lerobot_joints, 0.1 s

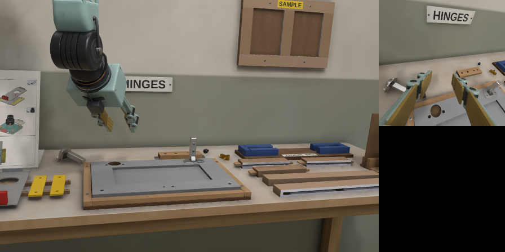R joints 45 50 130 -19 -50 -3, 675 -515 133, 70 -33 -63, -40 -92 4, 60. Torso joints 243. Camera -433 -416 377, 94 -26 -21, -26 -97 5
{"j1.pos": 44.6, "j2.pos": 49.7, "j3.pos": 129.7, "j4.pos": -19.3, "j5.pos": -50.1, "j6.pos": -3.0, "grip.pos": 34, "t1.pos": 242.5}

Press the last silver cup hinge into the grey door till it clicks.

{"j1.pos": 47.6, "j2.pos": 50.7, "j3.pos": 127.2, "j4.pos": -41.4, "j5.pos": -48.3, "j6.pos": 0.6, "grip.pos": 34, "t1.pos": 242.5}
